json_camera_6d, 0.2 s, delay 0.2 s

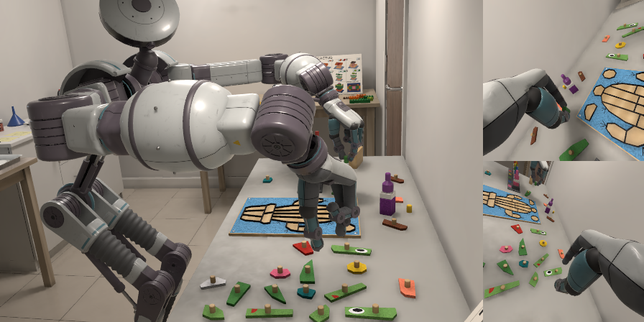R 153 125 802, 9 95 29, 76 -25 60, 25, tips 21 26 154, 23 89 155, 9 54 93. L 318 -19 1396, 9 95 29, -71 -14 69, 0, tips 21 -44 153, 24 -73 154, 9 -56 78. Base. Camera 557, -8 -95 -29
{"right": {"position": [0.153, 0.125, 0.802], "rotation": [-0.642, -0.172, 0.747, 0.762, -0.252, 0.597], "gripper": 0.025, "thumb": [0.021, 0.026, 0.154], "index": [0.023, 0.089, 0.155], "middle": [0.009, 0.054, 0.093]}, "left": {"position": [0.318, -0.019, 1.396], "rotation": [-0.693, 0.269, -0.668, -0.715, -0.139, 0.685], "gripper": 0.000, "thumb": [0.021, -0.044, 0.153], "index": [0.024, -0.073, 0.154], "middle": [0.009, -0.056, 0.078]}, "base": [0.000, 0.000, 0.000]}

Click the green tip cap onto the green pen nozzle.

{"right": {"position": [0.153, 0.125, 0.803], "rotation": [-0.642, -0.172, 0.747, 0.762, -0.251, 0.597], "gripper": 0.025, "thumb": [0.021, 0.026, 0.153], "index": [0.023, 0.089, 0.155], "middle": [0.009, 0.054, 0.093]}, "left": {"position": [0.294, -0.066, 1.499], "rotation": [-0.714, 0.266, -0.648, -0.696, -0.161, 0.700], "gripper": 0.000, "thumb": [0.023, -0.056, 0.149], "index": [0.026, -0.061, 0.150], "middle": [0.009, -0.056, 0.078]}, "base": [0.000, 0.000, 0.000]}
